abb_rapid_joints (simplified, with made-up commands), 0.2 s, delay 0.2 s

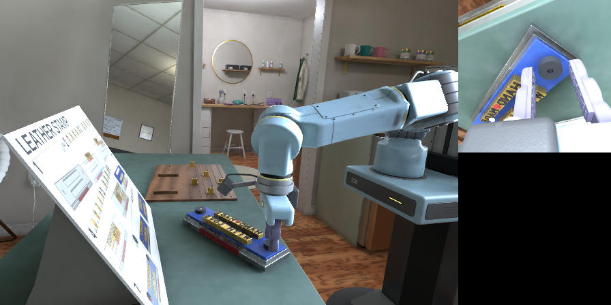R joints -55 78 -69 68 43 90 159, 636 298 47, 0 -1 -100, 22 98 -1, 35. Torso joints 525. Base. Camera 845 767 312, -24 -95 -21, -97 24 4
MoveAbsJ [-55.1,77.8,-68.5,67.8,43.0,89.9,158.6], v10, fine, tool0;
g_MoveTo 35.1;
Set_torso [524.8];
Set_base [0.0,0.0,0.0];

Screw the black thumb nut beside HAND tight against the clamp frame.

MoveAbsJ [-50.3,73.3,-57.1,63.3,34.2,83.5,116.8], v300, fine, tool0;
